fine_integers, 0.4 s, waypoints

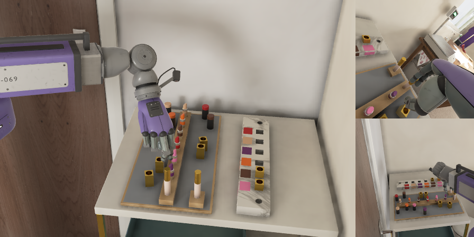R 515 273 944, 2 1 -100, 66 -75 0, 32, tips 15 24 122, 24 71 123, 7 71 123, -9 32 78, -18 32 70. Base. Camera 874 -530 1619, -31 77 -55, 93 37 0
51450,27258,94413,-29335,-11149,-306,3151,1507,2412,12228,2373,7070,12287,666,7056,12281,-865,3168,7828,-1818,3242,6994,0,0,0

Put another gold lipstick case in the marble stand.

47597,26255,89422,-30423,-7889,47,3184,1521,2420,12230,2374,7137,12283,664,7034,12277,-911,3112,7734,-1790,3265,7047,4,23,5
